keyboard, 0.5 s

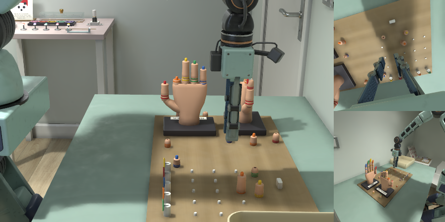R 138 414 1001, -1 100 0, 0 0 -100, 30. Base. Camera 546, 0 35 94, 100 0 0

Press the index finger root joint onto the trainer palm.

> d18 f36 s56
